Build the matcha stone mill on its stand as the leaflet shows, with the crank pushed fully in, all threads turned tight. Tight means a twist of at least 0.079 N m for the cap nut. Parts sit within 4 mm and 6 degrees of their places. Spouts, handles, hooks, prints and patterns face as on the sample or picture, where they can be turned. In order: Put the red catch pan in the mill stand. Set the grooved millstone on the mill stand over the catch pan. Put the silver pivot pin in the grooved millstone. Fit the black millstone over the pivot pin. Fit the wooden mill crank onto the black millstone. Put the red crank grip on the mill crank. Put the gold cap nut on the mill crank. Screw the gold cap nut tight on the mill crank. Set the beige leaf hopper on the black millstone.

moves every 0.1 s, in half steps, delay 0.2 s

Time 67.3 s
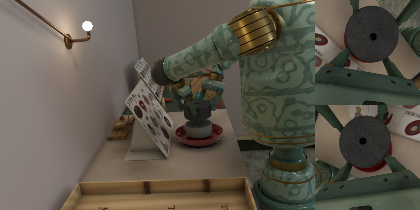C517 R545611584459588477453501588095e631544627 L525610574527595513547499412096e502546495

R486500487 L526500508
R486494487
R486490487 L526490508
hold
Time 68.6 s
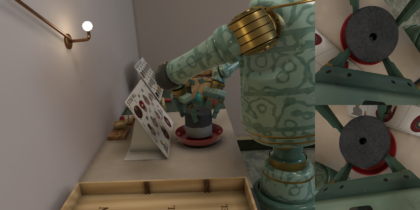C517 R545620584458587476453502588095e631548625 L526618574526596512547499412096e505550496

hold
hold
R495498491 L515494503e498498497
R505498497497500506515 L506492499505500493515e493496492
R515496503 L494490494e489496488
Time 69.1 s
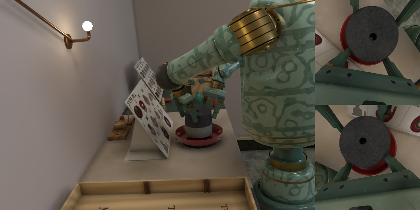C517 R545620584457587476453502588095e631548625 L526618574526596513547499412095e505550496

R527494510 L479486484501500497500
R535478517 L466468480
R540460521 L460450479
R529446514 L472440484
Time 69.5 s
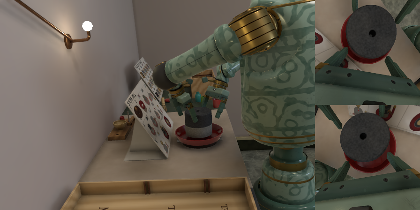C517 R549619585455585475453502588110e635547625 L523616572529595514547499412110e503549494

R511446503 L492444493
R500464500 L499464498
R500486500
hold
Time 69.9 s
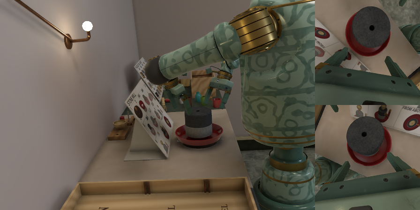C517 R554609587455585475453501588110e642539627 L519605569529595515547499412110e497543490

hold
hold
R500480500 L500480500
R500460500 L500460500
R499450498 L500450500
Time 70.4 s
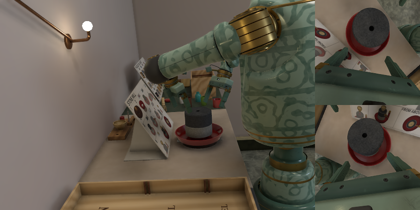C517 R554608587455585475453502588110e642538627 L518604569529595514547499412110e497543490

R499454498 L502454499
R500470500 L500470500
hold
L502498499
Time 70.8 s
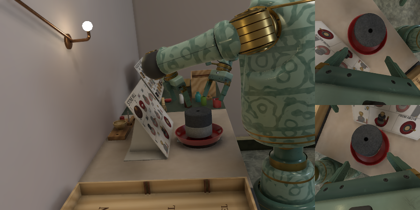C517 R553599587455585475453502588110e644535627 L518595569529595514547499412110e495538490

hold
hold
B500498502
B499496505
B498492509
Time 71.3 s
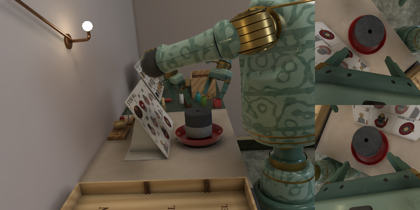C517 R553598587455586475453502588110e644534628 L519594569529595514547499412110e495537490

B497489513
B497485517
B497482520
B496479523
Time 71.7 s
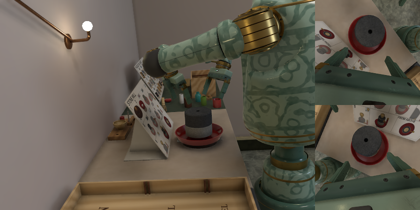C517 R553598588455586473451502587110e643534631 L519594569529595515549499413110e497537489

B495476527
B495474530
B495471533
B494468536
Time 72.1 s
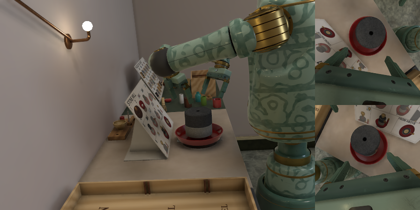C517 R553598591457586471445502584110e640534639 L520594570528595517555499416110e504537489

B493464540
B493462543
B493460546
B493458548
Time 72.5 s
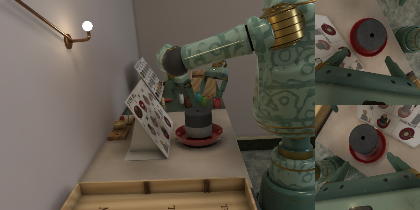C517 R552598595461586466437502578110e633534652 L522594571526595520563499422110e514537488

B492456550
B492455551
B492452553
B492451555
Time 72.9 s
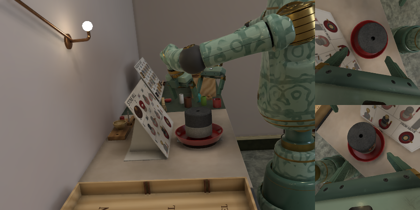C517 R551598601466586461427502568110e623534668 L524594572523595523573499432110e527537489

R500500500 B492450557
B492449559
B491448559
B491447559
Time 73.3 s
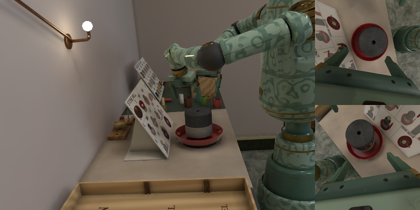C517 R548598607472586456417502556110e608534685 L526594574519595526583499445110e542537493

B491446560
B491448559
B491448560
B492448559
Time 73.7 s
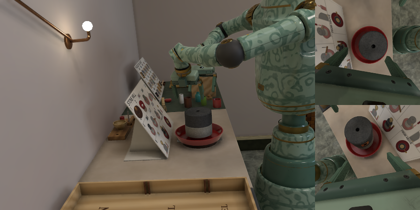C517 R544598612480585452408502540110e590534700 L528594577514595529592499460110e558537499

B492447559
B491448558
B491449557
B492451556
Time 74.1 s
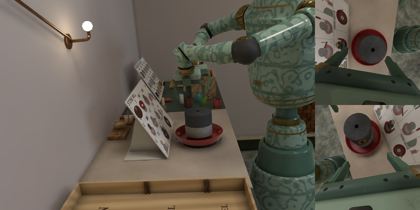C517 R539598617489586449403502524110e569534711 L529594579509595531597499476110e572537508

B492452554
B492453553
B492456550
B493458548
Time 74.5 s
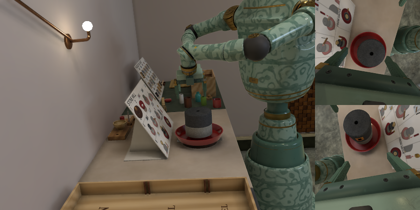C517 R533598621498586448400502507110e547534719 L530594582504595532600499493110e584537519

B493459546
B493461544
B493463542
B494466539
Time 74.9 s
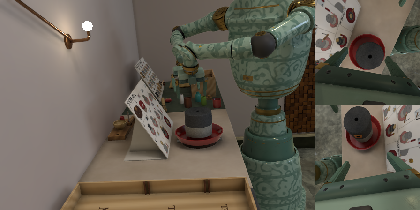C517 R528598623505586448400502493110e528534722 L530594584499595533600499507110e593537530

B494469535
B495471532
B495474529
B496478525
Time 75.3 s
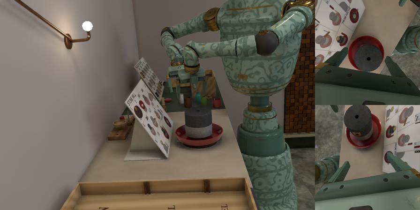C517 R523598625511585449402502482110e512534723 L530594586495595532598499518110e599537540

B496481522
B497484519
B497487515
B498491510
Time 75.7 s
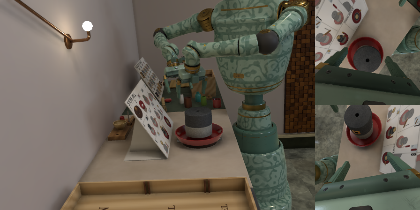C517 R520598626515585450403502474110e501534723 L530594588493595532597499526110e602537547

B498494507
hold
hold
hold
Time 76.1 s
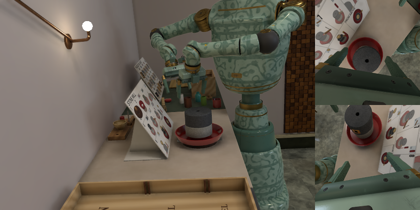C517 R519598626516585451404502471110e497534722 L530594588492595531596499529110e604537550

hold
R489504515500502500460 L504506480501504502474
R475512532503502500460 L509512458503508500500
R458520552504504502460 L514522433506512500500
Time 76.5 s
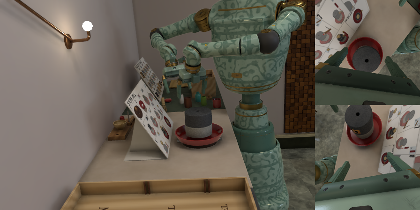C517 R519598626516586451404502471110e497534722 L530594588492595531596499529110e604537550

R442526568506504500464 L515532416506516500500
R431532580506506500500 L517542409507518502500
R428534582506506500500 L517550412507518502500
R424534578507508502500 L510560431506518500500
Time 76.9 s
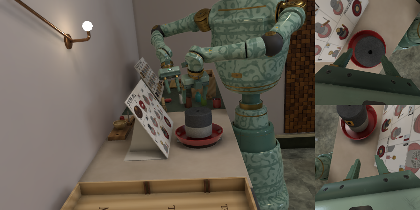C517 R511602636515587453404502473033e500529730 L532599575494593535598499521084e607540548

R419536569510510502500 L503568455504518502500
R412538551513512502500 L497562481504516502500
R402540536514514501500 L495550497504514502500
R396540520517516501500 L495528504501508502500
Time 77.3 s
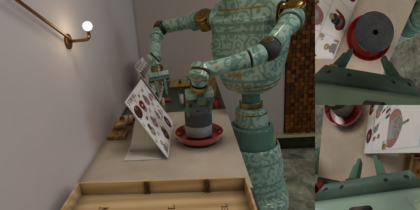C517 R495610652512589456402503479034e503524736 L535611561498591541600499508084e605546552

R393542510518518503500
R393542504520520504500
R393544502522522505500
R395542500522524505500e473542423
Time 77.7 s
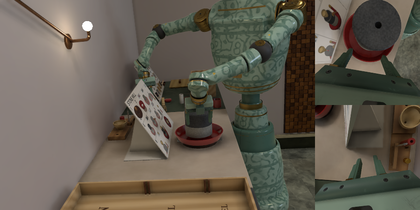C517 R473619657507594466401504490034e500530730 L534618561500591543600500501084e600548559

R405538500522522505500
R424528497518518506500
R448520497514514504500
R473510499508508503500
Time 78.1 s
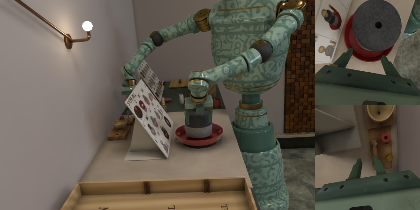C517 R452627658501598479400503507034e495539715 L534618561499591542600500502084e600548558

hold
hold
hold
hold
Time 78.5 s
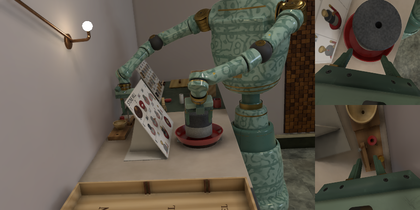C517 R445630658499599486401501513034e494542708 L534618560499591542600500502084e600548558

hold
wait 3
L501498502
hold
hold
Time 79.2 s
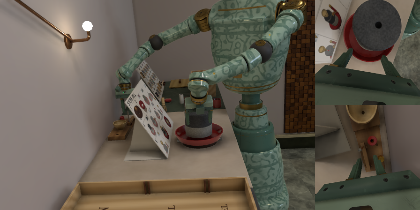C517 R445630657498599486401500513034e494542708 L534618561499591542600500502084e600548558

hold
R503512500
R508526501
R513540502
R511548504
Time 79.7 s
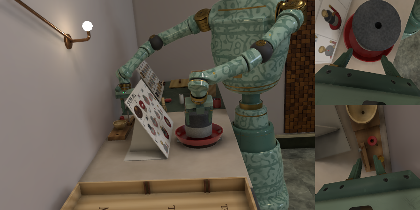C517 R445631657498599486401500513034e494543708 L534618561499591542600500502084e601548558

R508548503
R505542503
R503530500
R500518500
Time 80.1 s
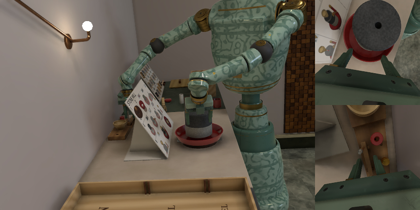C517 R447641658498599486401500513034e495548705 L534618561499591542600500502084e601548558

R500508500
hold
hold
R503498500500500500466
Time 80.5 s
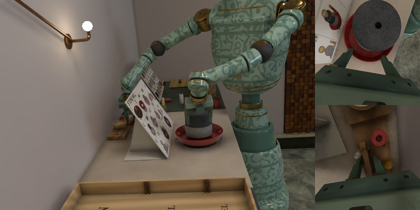C517 R447645658498599486401500513034e496551702 L534618561499591542600500502084e601548558

hold
hold
hold
R500498500
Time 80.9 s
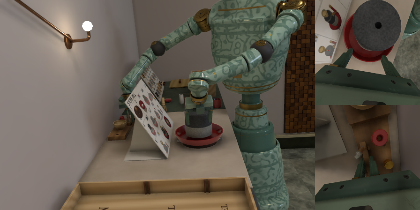C517 R447645658498599486401500513012e496551702 L534618561499591542600500502084e601548558

R500488500
R500474500
R498456501
R500442500
R502440499
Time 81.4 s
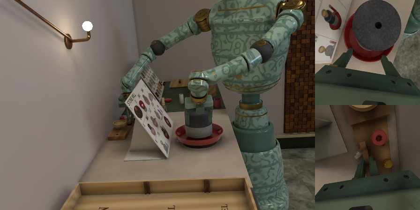C517 R447643658498599486401500513012e496549704 L534618561499591542600500502084e601548558

R502448499
R500470500
R501488502
hold
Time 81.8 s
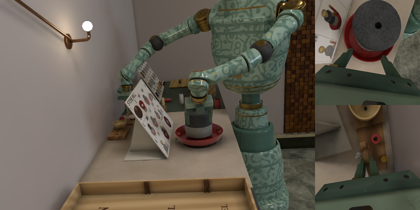C517 R447632658498599486401500513012e495543710 L534618561499591542600500502084e601548558

hold
R515498503500494500500
R532494507500486500500
R556490513500476500500
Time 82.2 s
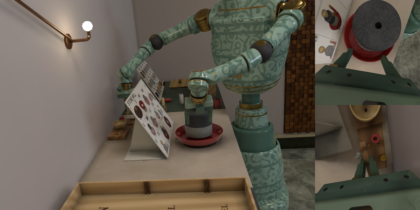C517 R447630658498599486401500513012e495542710 L534618561499591542600500502084e601548558

R572486517500470500500e508470546
R585486519500464500500
R588484520500462500500
R590486523502460499500
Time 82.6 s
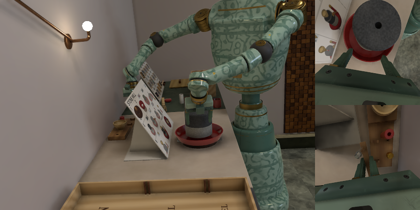C517 R458629660500599486400499498012e496538718 L534618561499591542600500502084e600548558

R591484520500460497500
R588484517500460497500
R582486509500460500500
R574488497500460500500
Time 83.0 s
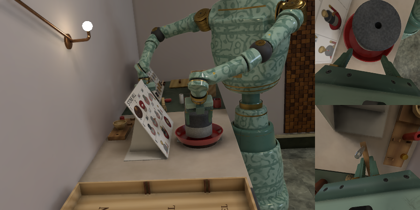C517 R476626664503599487405499470012e499532727 L534618561499591542600500502084e600548559

R564492485500460500500
R554492474502460499500
R551494470502460499500
R548492470500460500500
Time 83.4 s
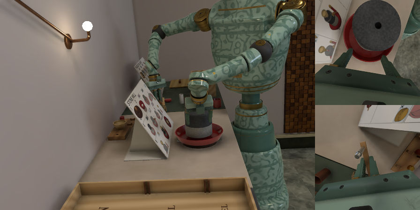C517 R491623664507599488417499444012e500530731 L534618561499591542600500502084e600548559

R549494468499460498500
R548494470499460498500
R548494470500460500500
R548492470500460500500
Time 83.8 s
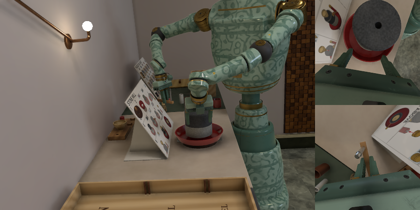C517 R502622658510599491437499422012e499533727 L534618561499591542600500502084e600548559

R549492468500462500500
R545494469500462500500e487516464
R541496471500460500500
R533496471500460500500
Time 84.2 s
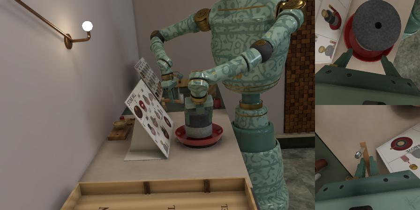C517 R512621651512599494462499408012e497538721 L534618561499591542600500502084e600548559

R528496471500462500500
R525498471500462500500
R522500473500464500500
R514500483500476500500
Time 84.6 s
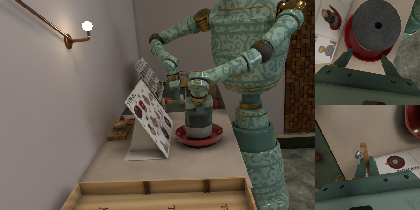C517 R519620645513599498490499401012e495541712 L534618561499591542600500502084e601548558

hold
R500498500
hold
hold
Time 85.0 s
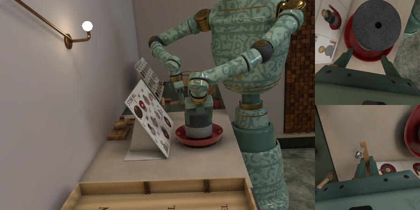C517 R522620641513599501507500400012e494544707 L534618561499591542600500502084e601548558

hold
R509500489500484500500
R517498477500468500500
R522498471500460500500
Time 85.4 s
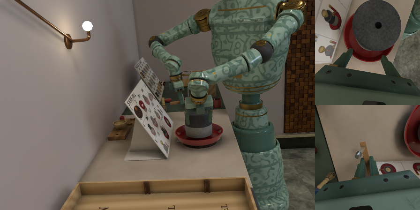C517 R522620641513599501508500400012e494544707 L534618561499591542600500502084e601548558

R522498471500460500500
R521500472500460500500
R521500472500460500500
R522498471499460498500
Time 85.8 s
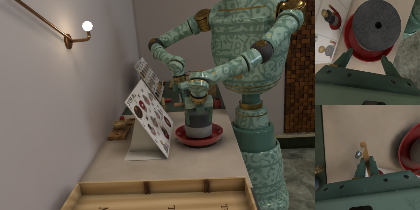C517 R526620635512599504536500407012e494547699 L534618561499591542600500502084e601548558

R521498472497462500500
R521498472498462501500
R521498472500462500500
R522498471500460500500
